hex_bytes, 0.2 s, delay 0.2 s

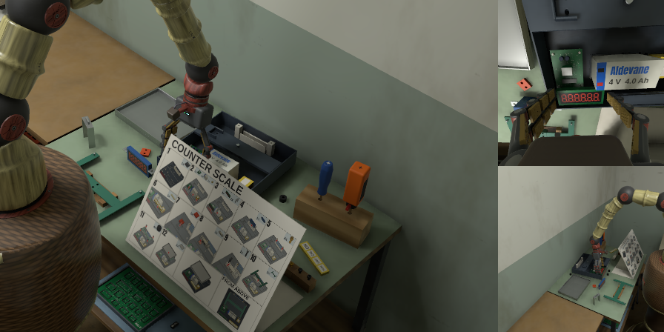R -74 1297 1486, -13 98 -16, 79 0 -61, 108. Base. Camera 1367, 5 66 75, 100 -8 0

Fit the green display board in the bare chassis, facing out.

7FD80A83D8008008002DD800800800
